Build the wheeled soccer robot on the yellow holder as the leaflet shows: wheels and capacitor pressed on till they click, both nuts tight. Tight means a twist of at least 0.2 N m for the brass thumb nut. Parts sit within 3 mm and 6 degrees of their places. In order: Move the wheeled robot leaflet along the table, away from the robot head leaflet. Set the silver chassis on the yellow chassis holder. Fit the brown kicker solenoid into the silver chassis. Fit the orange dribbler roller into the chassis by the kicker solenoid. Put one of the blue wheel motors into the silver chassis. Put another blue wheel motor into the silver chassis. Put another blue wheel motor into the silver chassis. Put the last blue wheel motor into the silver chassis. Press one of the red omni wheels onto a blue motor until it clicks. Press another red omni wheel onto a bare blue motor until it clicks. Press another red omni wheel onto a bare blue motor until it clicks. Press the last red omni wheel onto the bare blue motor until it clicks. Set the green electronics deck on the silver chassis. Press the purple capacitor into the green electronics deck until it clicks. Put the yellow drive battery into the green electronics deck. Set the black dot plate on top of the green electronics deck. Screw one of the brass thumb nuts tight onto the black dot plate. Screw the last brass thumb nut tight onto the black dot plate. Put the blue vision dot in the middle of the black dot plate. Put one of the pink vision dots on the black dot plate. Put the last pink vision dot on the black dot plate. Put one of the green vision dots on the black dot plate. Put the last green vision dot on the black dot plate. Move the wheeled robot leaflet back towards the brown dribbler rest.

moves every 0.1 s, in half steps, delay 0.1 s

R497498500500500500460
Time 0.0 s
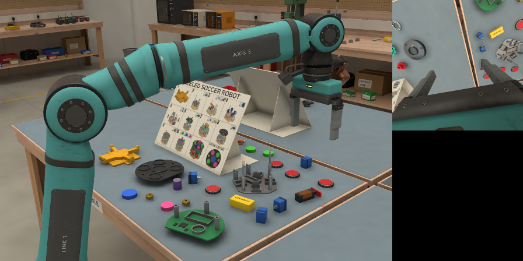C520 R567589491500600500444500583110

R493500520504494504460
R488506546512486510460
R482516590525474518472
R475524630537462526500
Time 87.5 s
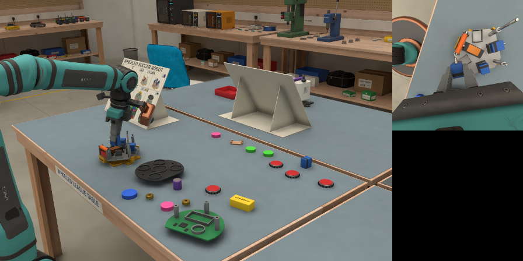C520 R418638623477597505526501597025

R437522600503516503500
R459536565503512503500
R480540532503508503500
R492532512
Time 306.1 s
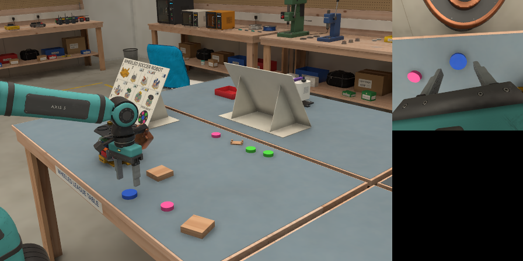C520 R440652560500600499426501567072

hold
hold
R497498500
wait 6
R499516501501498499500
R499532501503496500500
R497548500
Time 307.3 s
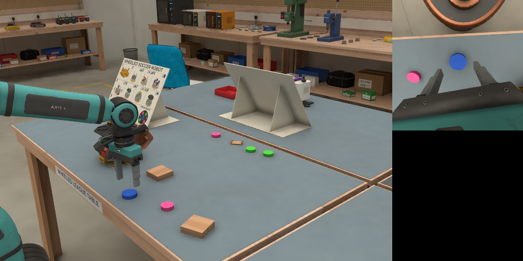C520 R440653560500600499425501566072

R499552499
R499546499
R499534499
R499520499
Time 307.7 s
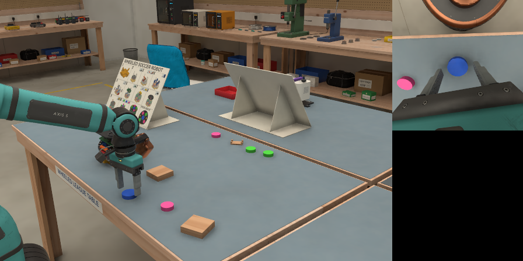C520 R440661560500600500424500565072

hold
hold
R497500500501500499460
R497498500501500499460
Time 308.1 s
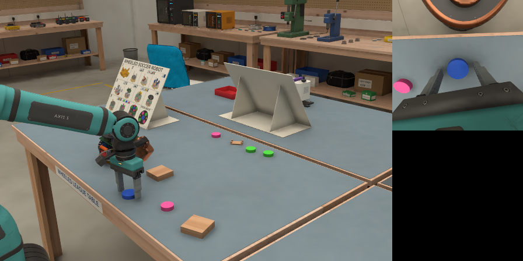C520 R440663560500600500424500565072

R499498499501500499460
R500498500500500500460
R500498500500500500490
R500498500500500500490
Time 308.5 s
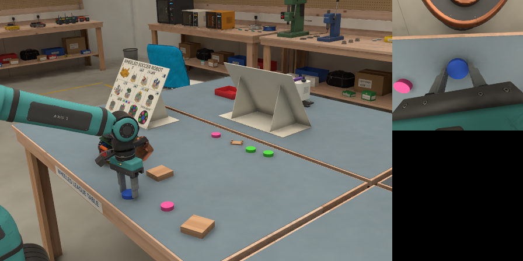C520 R440664560500600501424500565048

R499498499500500500490
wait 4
R499474499
R497448503
R493410520500498500500
R485390543
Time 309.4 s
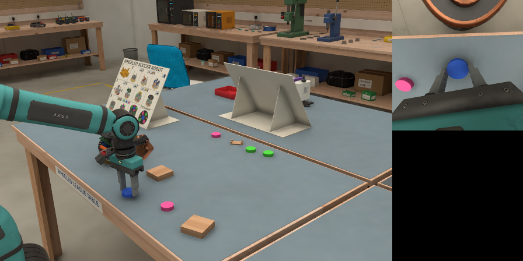C520 R440661560500600501424500565048

R476390581500496500500
R468406610
R461424633
R458436644501496501500
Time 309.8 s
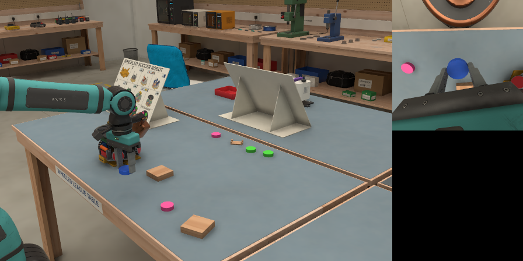C520 R437644570501600500423501564048

R456442648
R457442649501496501500
R457444649501496501500
R455444649
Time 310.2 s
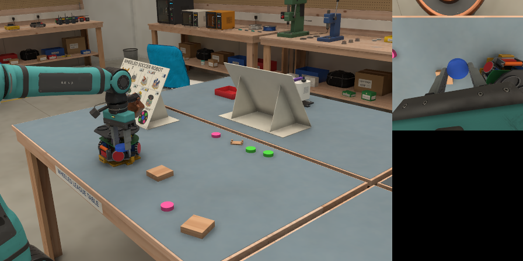C520 R431634594501600500422501563048

R455444649501496501500
R455446649
R456462645501496501500
R461484635
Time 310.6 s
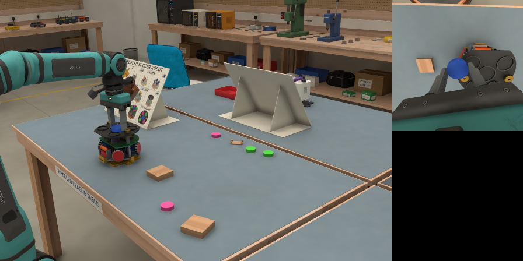C520 R425625618501600500421501561048

R471514599
R482538560
R492544524
R495538507
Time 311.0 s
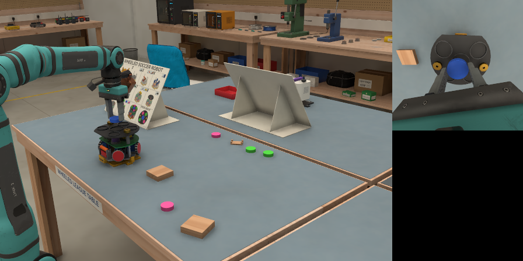C520 R420625636500600499420500560048

R499522499
hold
hold
hold
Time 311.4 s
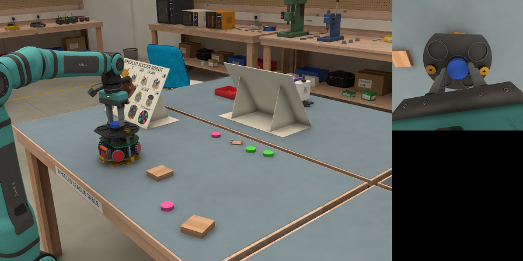C520 R420630638500600500420500560048

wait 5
R497498497
R496500496500498500500
R496504496
R496508496
R499510496
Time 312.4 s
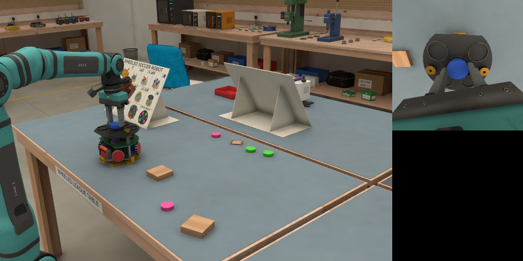C520 R419631637500600500420500560048

R499512499
R499512499
R500510500
hold
